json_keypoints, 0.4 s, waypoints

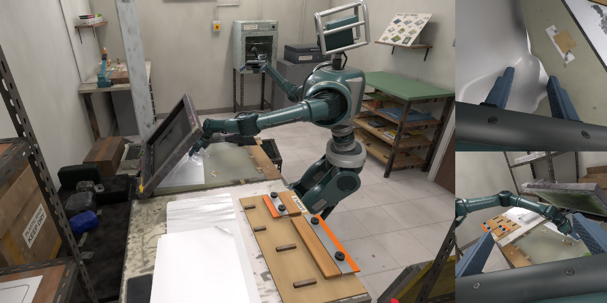R 466 -229 375, 7 100 -7, 100 -8 -5, 110. L 671 160 17, 54 -10 -83, -21 -98 -2, 46. Base. Camera 88 1324 701, 28 -84 -47, -95 -31 -2
{"right": {"points": [457.2, -348.5, 383.5, 401.0, -224.2, 378.3, 530.5, -234.0, 372.1]}, "left": {"points": [605.9, 172.4, 116.5, 664.0, 127.5, 16.0, 678.1, 192.2, 17.1]}, "base": [0.0, 0.0, 0.000]}

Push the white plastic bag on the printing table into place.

{"right": {"points": [458.2, -348.3, 383.2, 402.0, -224.1, 378.1, 531.5, -233.8, 371.7]}, "left": {"points": [604.6, 168.0, 109.4, 660.4, 118.5, 7.7, 677.0, 194.2, 9.5]}}
